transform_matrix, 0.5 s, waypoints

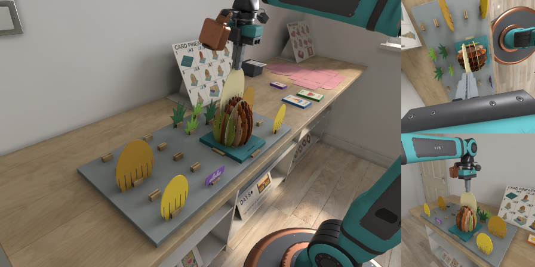R 497 133 295, 0 0 -100, -95 -32 0, 1. Camera -91 628 520, 71 -46 -53, -51 -86 6
matrix: 0.315 -0.949 0.003 0.497 -0.949 -0.315 -0.003 0.133 0.004 -0.002 -1.000 0.295; gripper: 0.001

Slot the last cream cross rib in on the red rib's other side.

matrix: 0.315 -0.949 0.005 0.497 -0.949 -0.315 -0.001 0.133 0.003 -0.004 -1.000 0.231; gripper: 0.000
